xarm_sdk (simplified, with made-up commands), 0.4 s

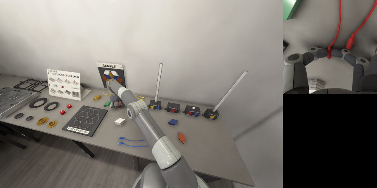R 602 526 3, -5 -4 -100, 68 -74 0, 7, tips 0 -17 157, 30 124 158, 0 13 159, -30 124 158. Base. Camera 22 173 752, 73 14 -66, 19 -98 0
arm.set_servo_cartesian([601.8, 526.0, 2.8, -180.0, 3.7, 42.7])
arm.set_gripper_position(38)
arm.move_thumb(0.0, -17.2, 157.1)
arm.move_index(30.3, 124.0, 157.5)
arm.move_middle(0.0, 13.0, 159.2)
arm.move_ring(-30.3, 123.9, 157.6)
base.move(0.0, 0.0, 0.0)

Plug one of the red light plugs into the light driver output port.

arm.set_servo_cartesian([602.1, 525.5, 0.9, -180.0, 3.8, 42.7])
arm.set_gripper_position(0)
arm.move_thumb(0.0, 5.0, 142.3)
arm.move_index(30.3, 114.6, 164.7)
arm.move_middle(0.0, -21.3, 132.3)
arm.move_ring(-30.3, 111.0, 167.7)
base.move(0.1, 0.0, 0.0)
